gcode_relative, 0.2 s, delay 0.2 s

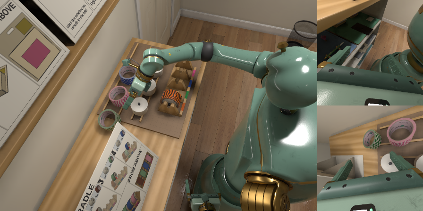R 611 -13 1027, 38 45 -81, 22 -89 -39, 110. L 218 160 796, 35 -81 -47, -93 -37 -4, 110. Camera 306 414 1823, 19 -47 -86, -94 -35 -1

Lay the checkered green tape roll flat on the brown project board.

T1 G91 G1 X20.7 Y18.4 Z-2.5 A-4.1 B-4.7 C5.9 S109.8
